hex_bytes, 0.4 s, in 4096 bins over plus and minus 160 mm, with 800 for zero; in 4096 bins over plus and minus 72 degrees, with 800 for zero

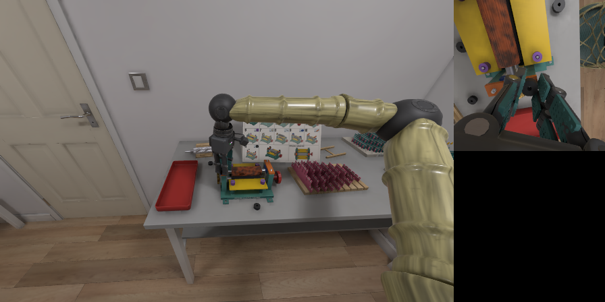R -12 376 453, 0 100 0, -43 0 -90, 21. Base. Camera 511, 0 55 83, 100 0 0

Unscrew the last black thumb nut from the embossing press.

7F97FE7FD8027FCB2DB31800800800
